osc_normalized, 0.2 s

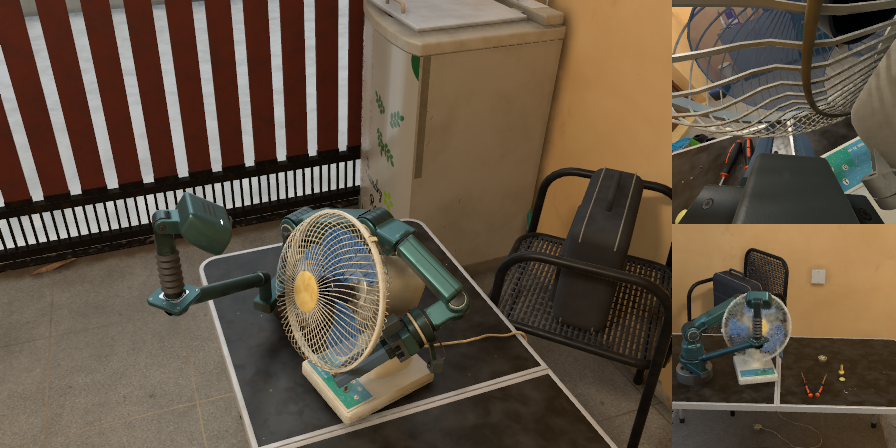R 215 -272 128, -63 -67 -39, -55 74 -38, 24. Camera 544 -983 947, -36 76 -55, 90 43 0

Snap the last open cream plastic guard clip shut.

[0.000, 0.012, 0.006, 0.006, 0.039, -0.007, 0.40]
